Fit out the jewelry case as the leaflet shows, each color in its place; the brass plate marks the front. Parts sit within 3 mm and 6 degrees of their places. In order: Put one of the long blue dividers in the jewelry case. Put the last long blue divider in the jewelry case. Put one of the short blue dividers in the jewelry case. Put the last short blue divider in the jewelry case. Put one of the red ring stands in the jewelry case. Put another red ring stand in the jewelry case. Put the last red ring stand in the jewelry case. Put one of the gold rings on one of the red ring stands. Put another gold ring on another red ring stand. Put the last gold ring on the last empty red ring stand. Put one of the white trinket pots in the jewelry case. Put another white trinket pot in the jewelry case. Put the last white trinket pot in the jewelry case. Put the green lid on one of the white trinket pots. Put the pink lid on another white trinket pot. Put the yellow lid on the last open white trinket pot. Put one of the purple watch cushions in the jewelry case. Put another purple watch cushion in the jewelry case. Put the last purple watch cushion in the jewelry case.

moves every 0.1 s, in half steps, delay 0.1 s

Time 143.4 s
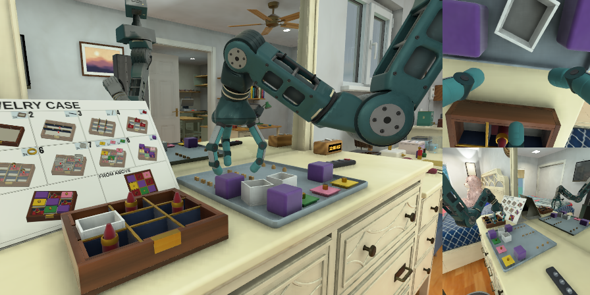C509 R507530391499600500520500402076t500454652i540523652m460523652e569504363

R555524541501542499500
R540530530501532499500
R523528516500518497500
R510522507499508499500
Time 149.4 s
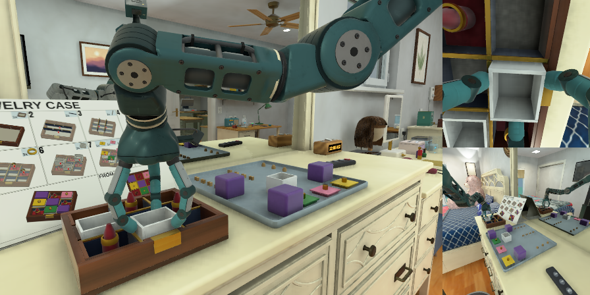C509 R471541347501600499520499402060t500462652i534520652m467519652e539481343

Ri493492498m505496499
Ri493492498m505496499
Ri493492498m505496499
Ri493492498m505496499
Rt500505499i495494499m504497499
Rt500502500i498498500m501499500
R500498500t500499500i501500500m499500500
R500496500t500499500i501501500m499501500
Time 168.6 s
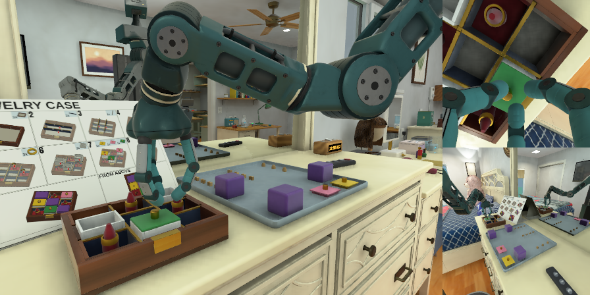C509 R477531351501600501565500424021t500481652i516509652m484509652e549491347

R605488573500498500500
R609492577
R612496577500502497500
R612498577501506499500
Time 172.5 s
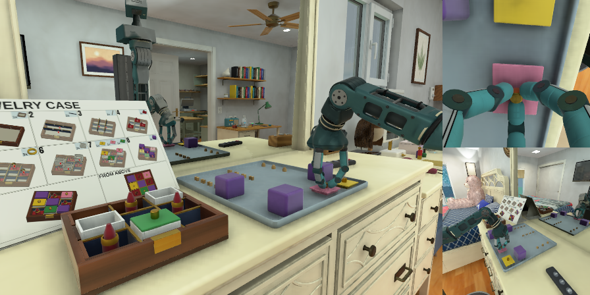C509 R569546414501600501521501402010t500487652i511507653m489507652e610510348

R462428488500494500500
R437426482500488500500i493496497
R412436474497486500500t500505497i492495496m508496496
R392450468497486500500t500506497
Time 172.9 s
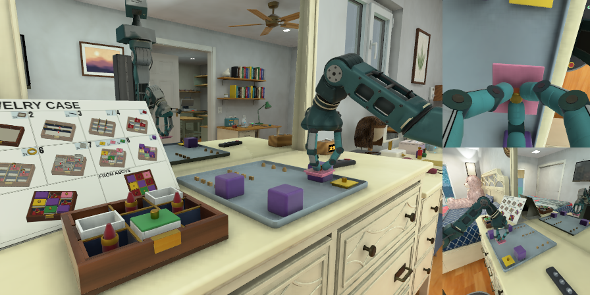C509 R561533412500600501525501403009t500487652i511507652m489507652e605511355

R382466464499486499500
R379476462500488500500
R379484462
R379490462499496501500
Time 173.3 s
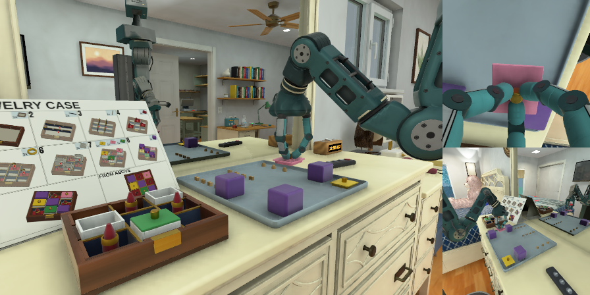C509 R538525405501600501534501406009t500487652i511506652m489506652e589510364

R379494462499500501500
R378498463
R378500463500506503500
R379502462500508503500
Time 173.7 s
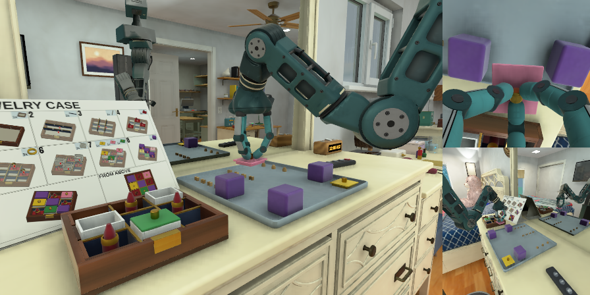C509 R509524396501600501535500406009t500487652i511506652m489506652e566502365

R377504460500510503500
R380506463500510503500
R386508466500512503500
R396512470500512503500
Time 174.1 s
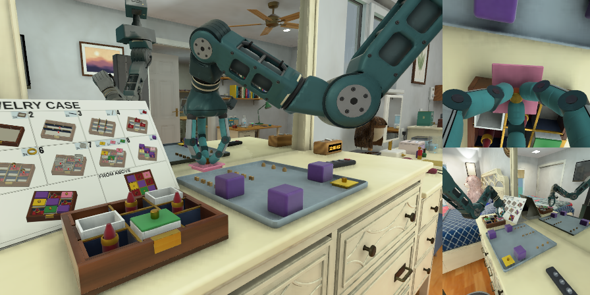C509 R487525389501600501529501404009t500487652i511506652m489506652e552494364

R415516474500510503500
R436520480500508503500
R463520490
R484518496499502501500
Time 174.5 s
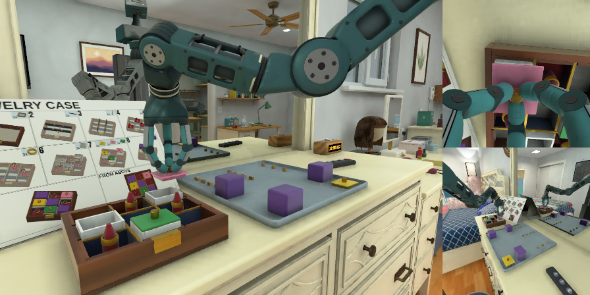C509 R469528383500600501521501402009t500487652i511506652m489506652e538481361

R497512500
hold
hold
hold
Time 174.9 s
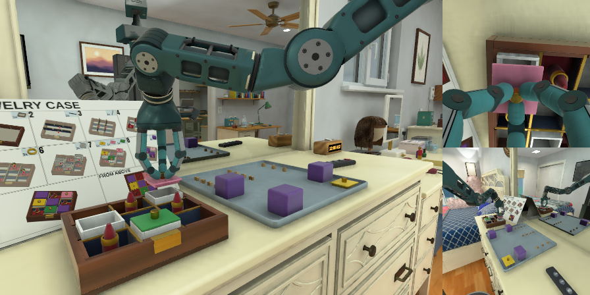C509 R467531382500600500521500402009t500487652i511506652m489506652e536479361

R500508500
R500518500497502500500
R501522501
R500520503
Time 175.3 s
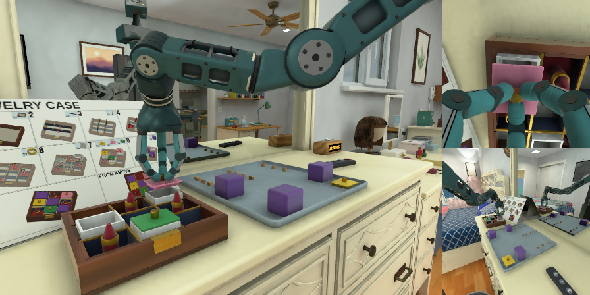C509 R467533382500600500520500402009t500487652i511506652m489506652e536479361

R501518501
R500514500
R500512500
R500508500
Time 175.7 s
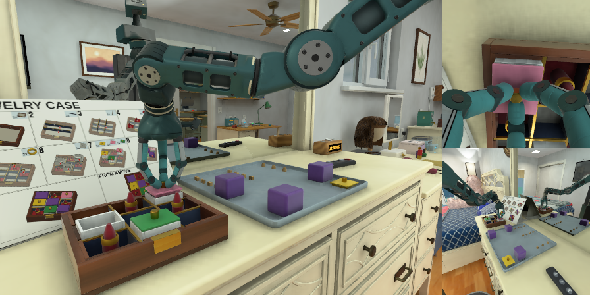C509 R467536382500600499520499402009t500487652i511506652m489506652e536479361

R500504500
hold
hold
Rt500504498i494496497m506496497
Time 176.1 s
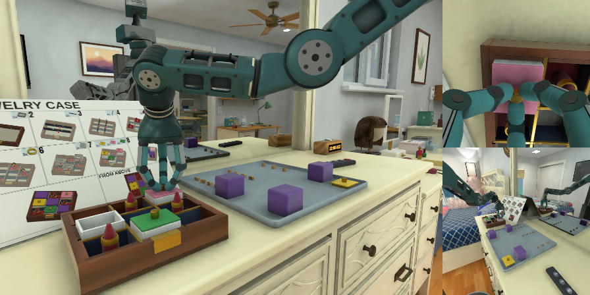C509 R467538382500600499520499402009t500487652i511506652m489506652e536479361

R500498500t500501499i498499499m502499499
R500496500t500499500i501500500m499500500
R500492500t500499500i501501500m499501500
R500484500t500498500i502501500m498501500
R503476500t500498500i502501500m498501500
R513472504t500496500i504502500m496502500
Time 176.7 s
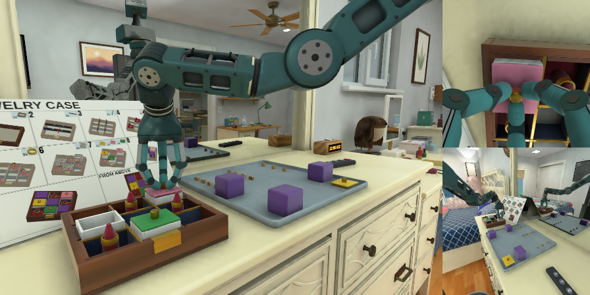C509 R467536382500600499520499402013t500485652i513507653m487507653e536479361

R529474511501502501500
R556478523503506503500
R584484533504508504500
R607488541504510507500
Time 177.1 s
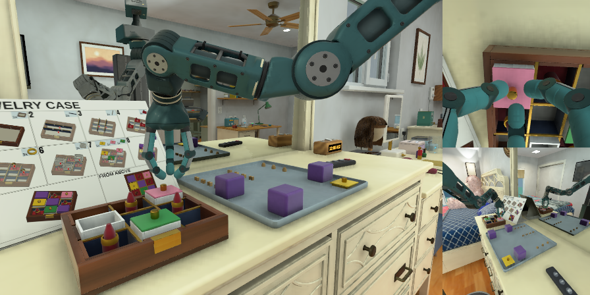C509 R472530384498600500518501402021t500481652i516509653m484509653e541485362

R620492545504512507500
R624494547503516506500
R626496548503518503500
R623498548501520501500
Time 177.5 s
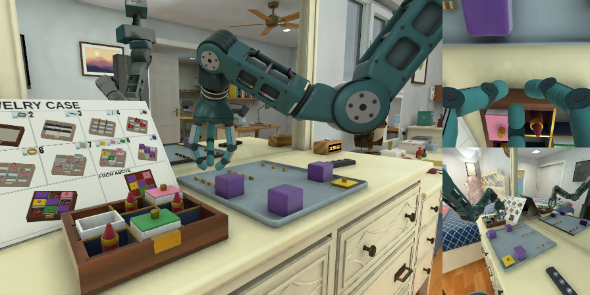C509 R496528394493600503509504401021t500481652i517510653m483510653e560499364

R621500547501522501500
R623502548499524501500
R623502548499528501500
R623502548499530499500
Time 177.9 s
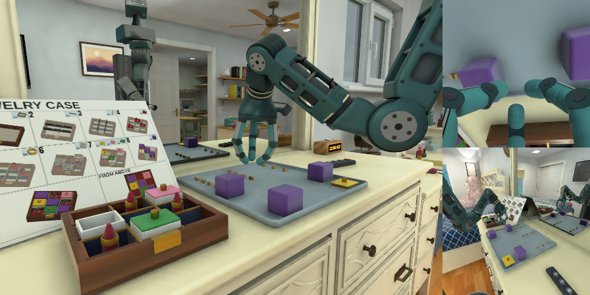C509 R524528405491599505491504400021t500481652i517510653m483510653e582508365

R621502547499534499500
R620504548497536497500
R618506547496538496500
R617508548496540496500
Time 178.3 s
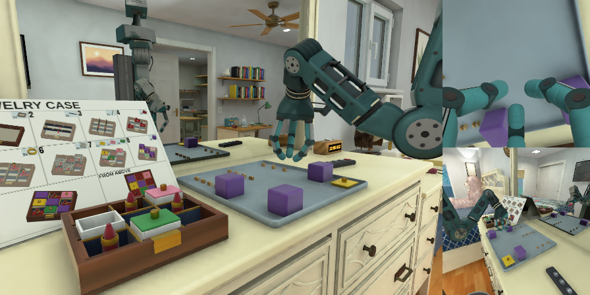C509 R546528413491600505471502404021t500481652i517510653m483510653e591510365

R617512548496542496500
R616518547494544494500
R610522544494544492500
R598528539496538490500
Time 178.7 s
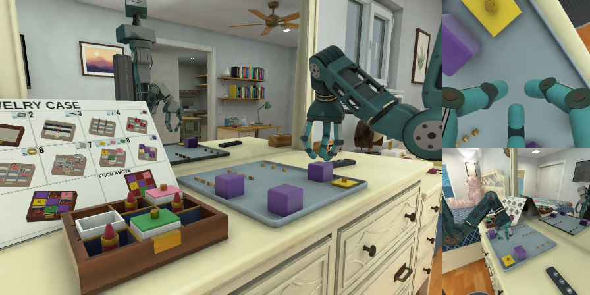C509 R574531424495600502441499419021t500481652i517510653m483510653e598511364

R581536534497532492500
R556544523498522493500
R531548513498512496500
R513540507
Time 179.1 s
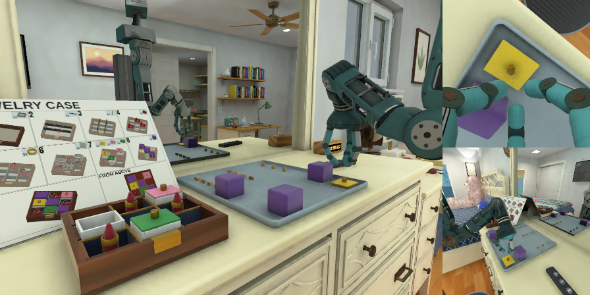C509 R588538429499600500427499432021t500481652i517510653m483510653e599511364

R503528503501502499500
R500514500
hold
hold
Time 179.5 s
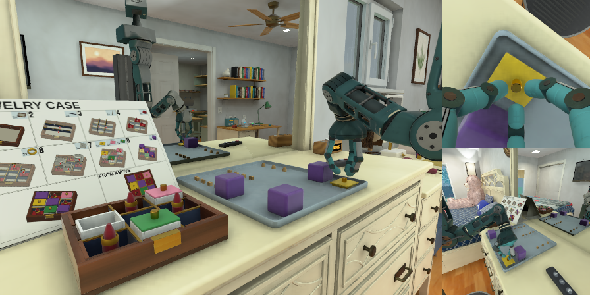C509 R589544430500600500425500434021t500481652i517510653m483510653e600511362

R499512501
R499522501
R497524500
R500518500t500502501i497498500m503499500
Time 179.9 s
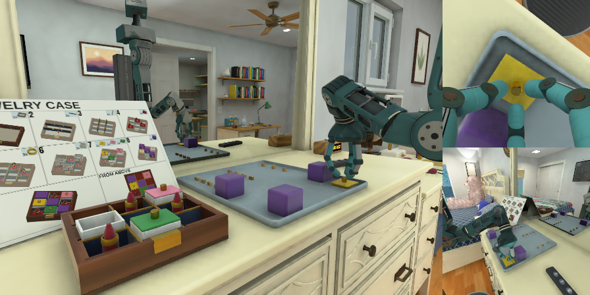C509 R589546430501600500425500434021t500481652i517510653m483510653e601511362

R500512500t500504501i495497500m505497500
R500508500t500505500
Rt500506500i495497500m505497500
R500502500t500506500i495497500m505497500
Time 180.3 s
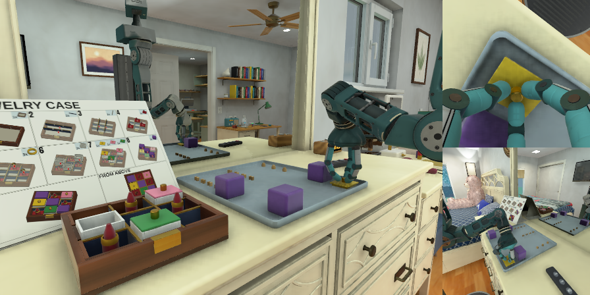C509 R589549430500600500425500434012t500485653i512507653m488507653e601511361

Rt500502499i498499499m502499499
Rt500504497i494496496m506496496
Rt500507495i491495494m509495494
hold
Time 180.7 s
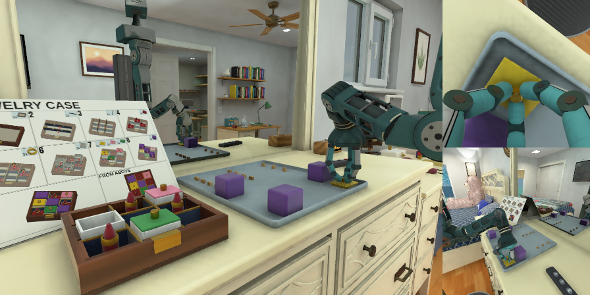C509 R589549430500600500425500434010t500486653i511507653m489507653e601511361

R500498500
R500488500t500506497
R499474501
R492456506507498501500
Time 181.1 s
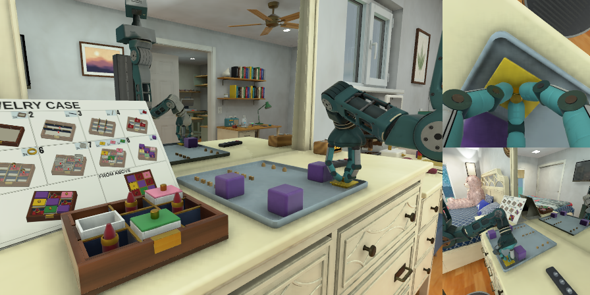C509 R589548430500600500425500434009t500487652i511506652m489506652e601511361

R480440512514496503500
R464424515521494507500
R447410518529492511500
R431404514531492516500
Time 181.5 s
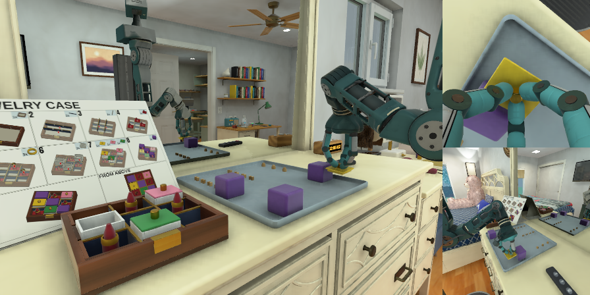C509 R585537432498600509427505432009t500487652i511506652m489506652e600511363

R418406510532494522500
R408416506530498529500
R400426504525500535500
R390444500518500539500
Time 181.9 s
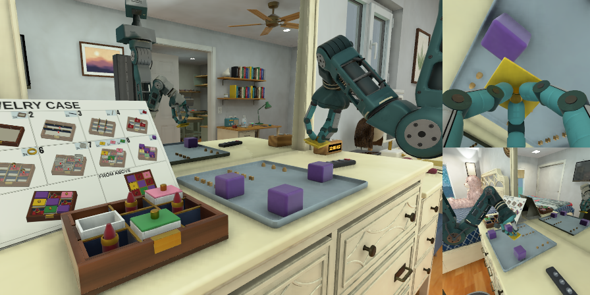C509 R568517435483593532428510431009t500487652i511506652m489506652e595510367

R383460498511502541500
R377474499504506542500
R373484497497508541500
R374498493492512540500
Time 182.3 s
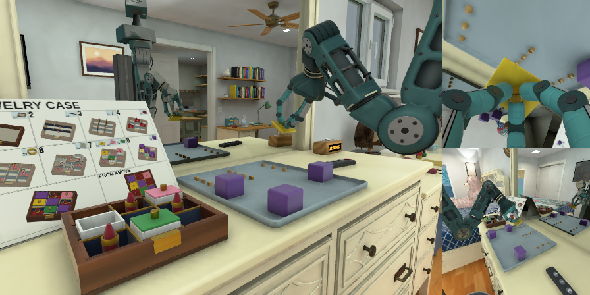C509 R543507436459581541426496433009t500487652i511506652m489506652e587508371

R374506490488514538500
R375514489484518537500
R375518486480522539500
R379526481477528536500
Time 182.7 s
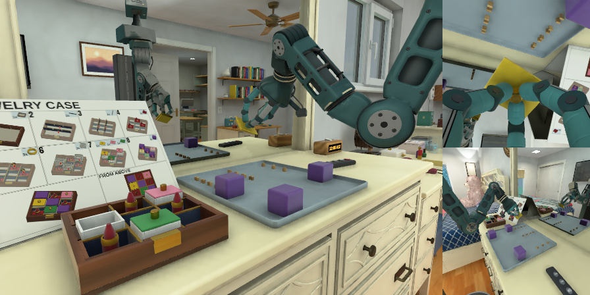C509 R516508434442571540424470443009t500487652i511506652m489506652e578506373

R382530476472532535500
R388532470471536533500
R392532466470542532500
R399532458467548529500
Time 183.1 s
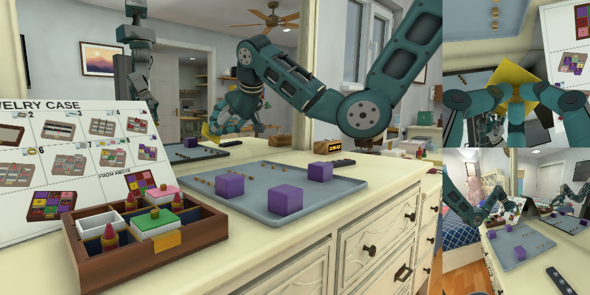C509 R488514428435562543425440473009t500487652i511506652m489506652e564500374

R407530453467552526500
R418526444465556525500
R429520438467560523500
R440512432468562522500
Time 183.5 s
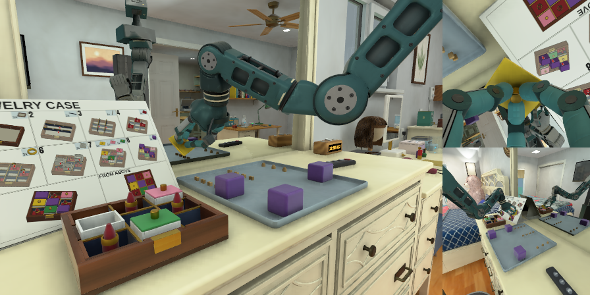C509 R472519419440561552434426511009t500487652i511506652m489506652e553494373

R449506426467564521500
R457500420466564518500
R464496416466564518500
R471494412465564516500
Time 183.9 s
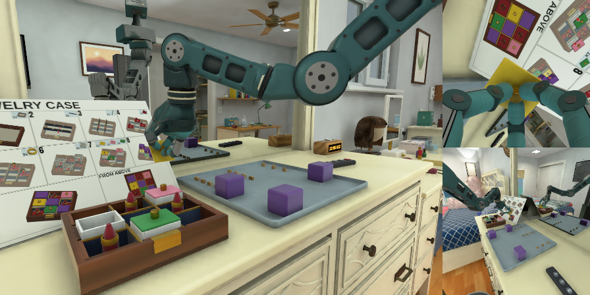C509 R460521402460568562464426557009t500487652i511506652m489506652e539482366

R475494410464562515500
R478494410461560515500
R481494410459560514500
R482496411458560512500
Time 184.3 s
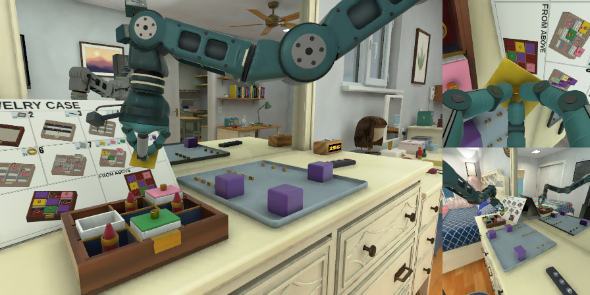C509 R455520385477578558498440580009t500487652i511506652m489506652e533476362

R482500411456558511500
R484504415455556507500
R483504420453556505500
R483504428452552504500
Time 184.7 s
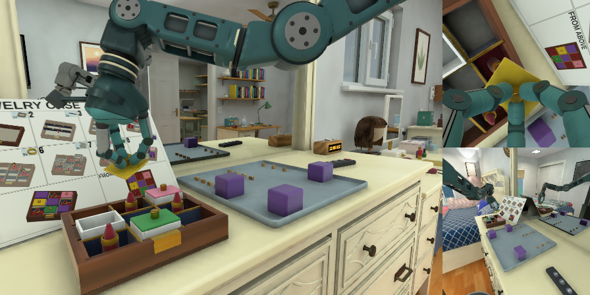C509 R452521366492592538538468587009t500487652i511506652m489506652e529469358

R484506438456548502500
R486506456466538501500
R489504468475528501500
R492504479480520500500
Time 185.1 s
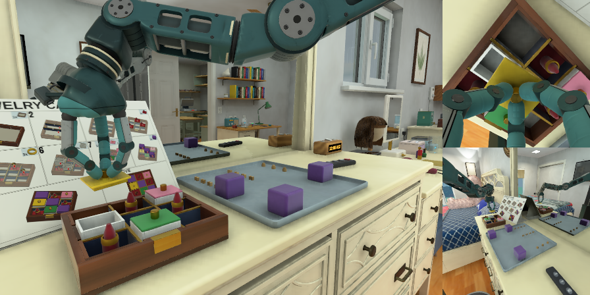C509 R449522351500600508568494573009t500487652i511506652m489506652e527466358

R495502487486514500500
R498500493492508500500
hold
hold
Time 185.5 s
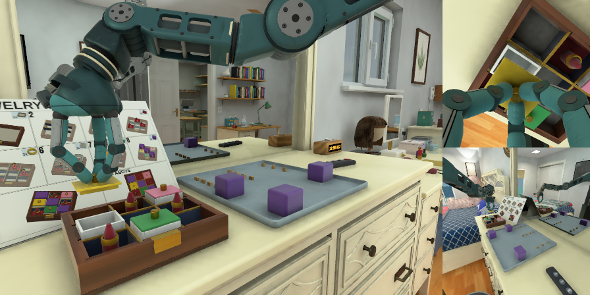C509 R448522348500600499575500567009t500487652i511506652m489506652e527466359

hold
R500506500
R500518500i493494496m507494496e500520500
R500532500i493494496m507494496e500538500
R500540500i493494496m507494496e500546500
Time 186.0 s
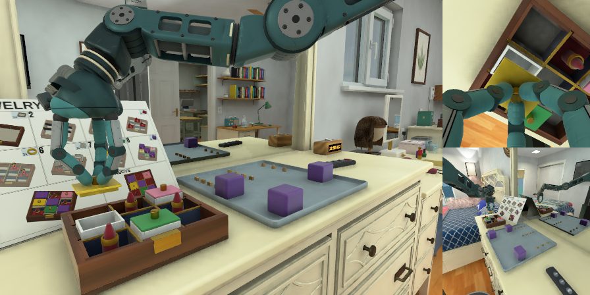C509 R448524348500600499575501567009t500487652i511506652m489506652e527467359

R499534501i493494496m507494496e500536500
R500520500i493494495m507494495
Ri493494495m507494495
Ri493494496m507494496
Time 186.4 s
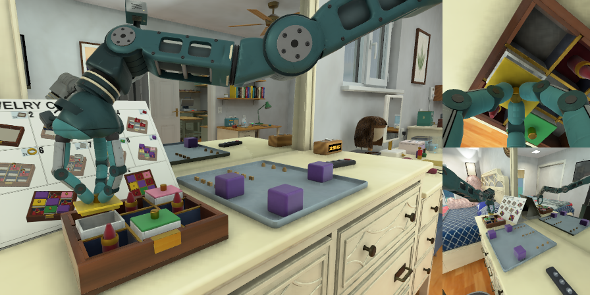C509 R448531348500600499575501567009t500487652i511506652m489506652e527474359

Ri493494496m507494496
Ri493494496m507494496
Ri493494496m508494496
R500506500503500500500i493494496m508494496
R501514499i493494496m508494496
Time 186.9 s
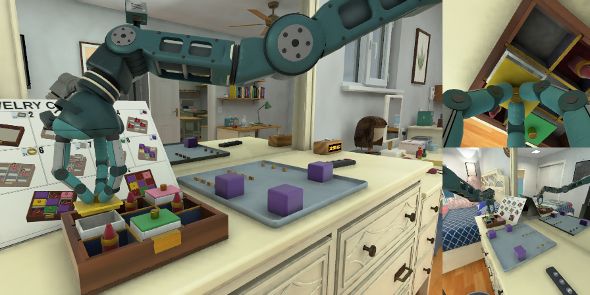C509 R448531348500600499575501567009t500487652i511506652m489506652e527474359

R501520499503498500500i492494496m507494496
R500522500i492494496m507494496
R500518500i492494496m508494496
R500514500i493494495m508494495
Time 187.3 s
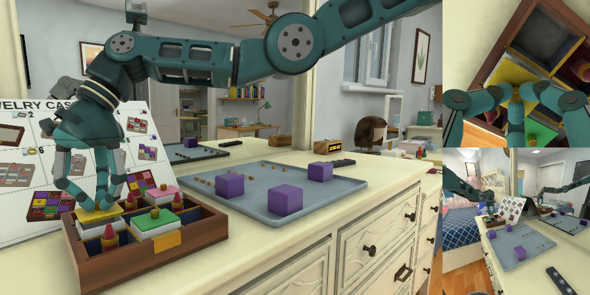C509 R448535348500600501574499567009t500487652i511506652m489506652e527474358

R500512500i493494495m508494495
R500510500i493494496m508494495
Ri493494496m507494496
R500502500i493494496m507494496
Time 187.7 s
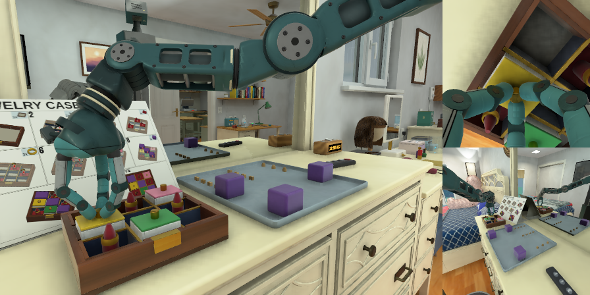C509 R448538348500600501574499567009t500487652i511506652m489506652e527474358

Ri492494496m507494496
Ri492494496m507494496
Ri492494496m507494496
Ri493494495m507494495
Rt500505498i493494496m507495496
R500500500t500502499i497498498m503498498
R500498500t500499500i500500501m500500501
R500496500t500499500i501501500m499500500
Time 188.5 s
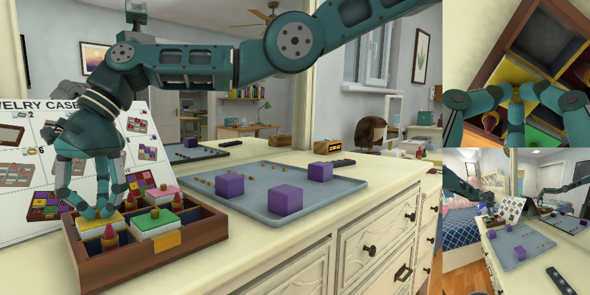C509 R448538348500600501574499567010t500487652i511507652m489507652e527473358

R500494500t500498500i501501500m499501500
R500488500i502501499m498501499
R501478501t500500499i500500499m500500499
R516470507501500501500t500495500i505503500m495503500
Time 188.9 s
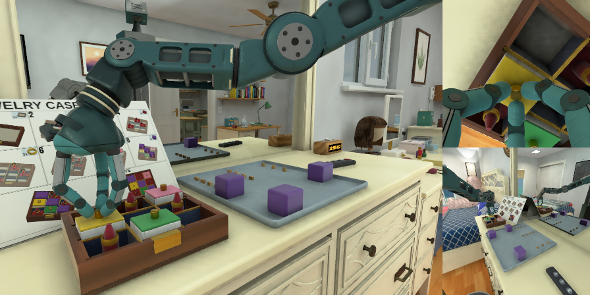C509 R448536348500600501574500567014t500484652i513508652m487507652e527474358

R536468515501498501500t500489500i510506500m490506500
R561472526500498503500t500484500i514508500m486508500
R583478535500496503500t500482500i516509500m484509500
R600484543500496503500t500482500i516509500m484509500
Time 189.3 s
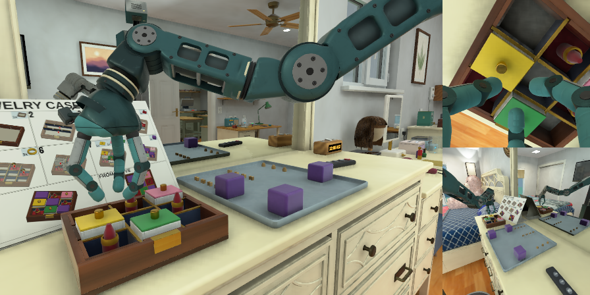C509 R457529352497600501573501568039t500471652i524514652m477514652e533484360

R611490548499496504500t500486500i513508500m487508500
R621494552500496506500
R624498552502496504500
R624498552500498503500
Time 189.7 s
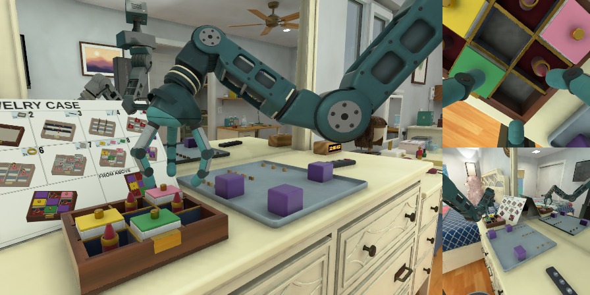C509 R480527362492600501571505570072t500455652i538522652m462522652e551502364

R624502555500500503500
R624504555500502503500
R624506552500504503500
R620508551499506504500
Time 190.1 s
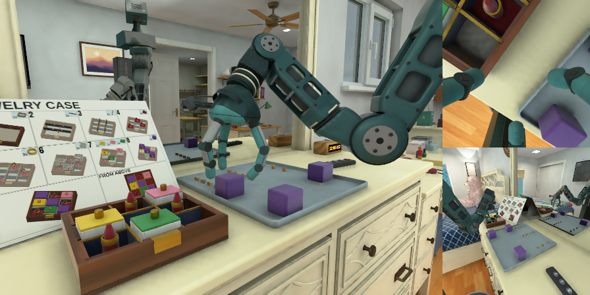C509 R505527373488599501571508570074t500454652i539523652m461522652e570512367

R614512548499508504500
R604516544500510503500
R583520535499510501500
R556524526499508501500
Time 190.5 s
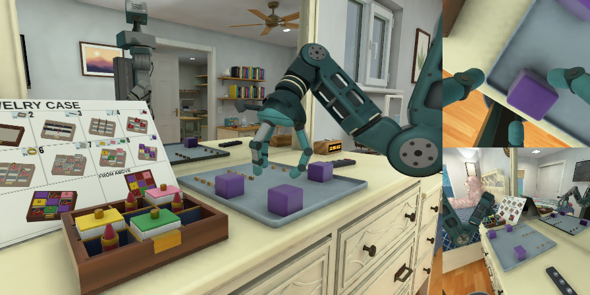C509 R528530382484599501575511566074t500454652i539523652m461522652e589518366

R530524515
R513520507
hold
hold
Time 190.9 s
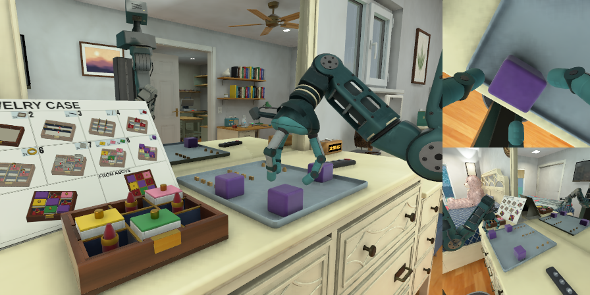C509 R534534385484599501576512564074t500454652i539523652m461522652e597519362

hold
R501518499501502499500
R503536497
R503542497500502500500
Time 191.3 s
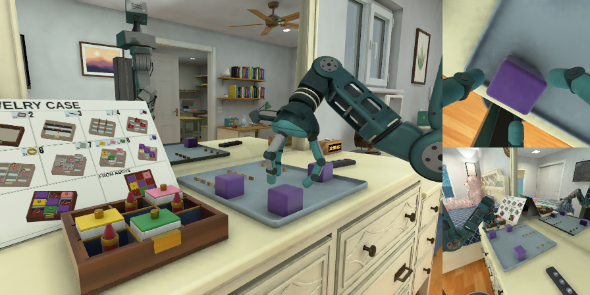C509 R534536385485599502577511563074t500454652i539523652m461522652e598519361

R501534499t500502500i498499500m502499500
R500522500t500505500i496498500m504498500
R499512501
Rt500504500i496498500m504498500
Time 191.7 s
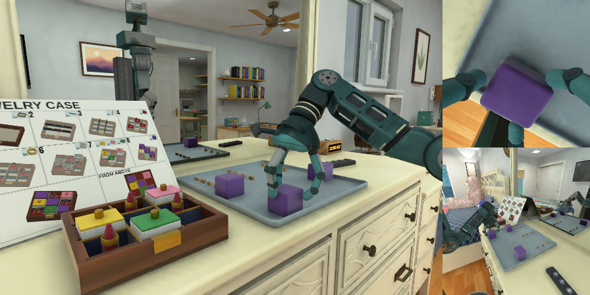C509 R534543385484599502577511563069t500457652i537521652m463521652e601519358

Rt500504500i496498500m504498500
Rt500504500i496498500m504498500
Rt500501500i499499500m501499500
Rt500504499i494497499m506497499
Rt500507498i490494497m510494497
Rt500509498i488493497m512493497
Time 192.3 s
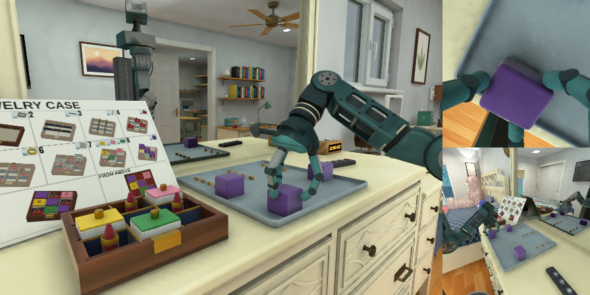C509 R534543385484599502577511563063t500460652i535520652m465520652e602519358

Rt500508498i489494497m511494497
hold
R500490500
R500478500
R494456497
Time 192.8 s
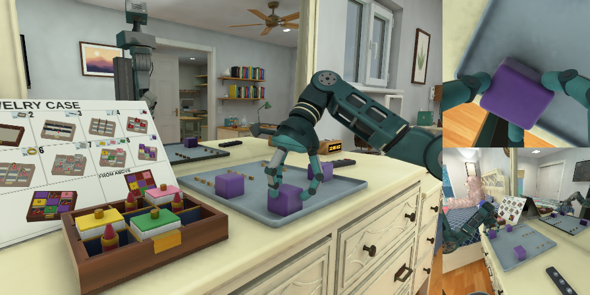C509 R534542385484599502577511563061t500462652i533519652m466519652e601519358

R487440493
R467432482501498499500
R446436470501496499500
R420448457
